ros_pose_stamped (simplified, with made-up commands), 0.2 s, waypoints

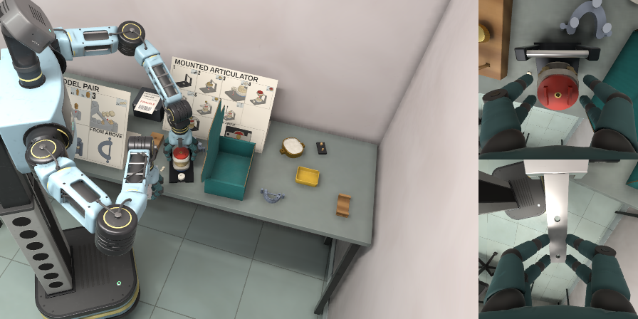R 310 -190 990, 1 0 -100, 98 -18 1, 19, tips 19 -18 130, 19 17 130, -19 17 130, -19 -18 131. L 460 17 902, 1 -1 -100, 98 -20 1, 73, tips 19 44 131, 19 -45 131, -19 -44 131, -19 43 131. Base. Camera 264 -1050 2193, 24 59 -77, 96 -28 8
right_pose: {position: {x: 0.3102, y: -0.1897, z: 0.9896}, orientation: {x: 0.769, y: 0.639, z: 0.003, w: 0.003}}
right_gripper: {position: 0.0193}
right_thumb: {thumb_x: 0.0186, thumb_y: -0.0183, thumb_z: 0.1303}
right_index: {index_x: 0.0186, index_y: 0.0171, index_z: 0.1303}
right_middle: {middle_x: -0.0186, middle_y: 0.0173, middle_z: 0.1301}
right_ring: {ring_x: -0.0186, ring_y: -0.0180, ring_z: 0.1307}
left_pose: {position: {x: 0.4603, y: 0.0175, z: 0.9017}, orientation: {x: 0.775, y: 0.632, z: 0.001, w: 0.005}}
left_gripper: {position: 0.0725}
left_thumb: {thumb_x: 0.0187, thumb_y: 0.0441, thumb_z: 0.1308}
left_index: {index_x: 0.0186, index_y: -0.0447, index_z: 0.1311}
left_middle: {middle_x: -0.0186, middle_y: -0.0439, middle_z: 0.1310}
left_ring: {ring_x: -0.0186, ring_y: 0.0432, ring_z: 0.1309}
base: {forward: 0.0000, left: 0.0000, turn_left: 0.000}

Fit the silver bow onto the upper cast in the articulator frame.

right_pose: {position: {x: 0.3101, y: -0.1896, z: 0.9900}, orientation: {x: 0.769, y: 0.639, z: 0.004, w: 0.003}}
right_gripper: {position: 0.0044}
right_thumb: {thumb_x: 0.0186, thumb_y: 0.0036, thumb_z: 0.1213}
right_index: {index_x: 0.0186, index_y: -0.0180, index_z: 0.1092}
right_middle: {middle_x: -0.0186, middle_y: -0.0182, middle_z: 0.1075}
right_ring: {ring_x: -0.0186, ring_y: 0.0175, ring_z: 0.1093}
left_pose: {position: {x: 0.4602, y: 0.0174, z: 0.9027}, orientation: {x: 0.775, y: 0.632, z: 0.001, w: 0.005}}
left_gripper: {position: 0.0718}
left_thumb: {thumb_x: 0.0187, thumb_y: 0.0438, thumb_z: 0.1309}
left_index: {index_x: 0.0186, index_y: -0.0442, index_z: 0.1312}
left_middle: {middle_x: -0.0186, middle_y: -0.0444, middle_z: 0.1310}
left_ring: {ring_x: -0.0186, ring_y: 0.0437, ring_z: 0.1310}
base: {forward: 0.0001, left: -0.0002, turn_left: 0.000}
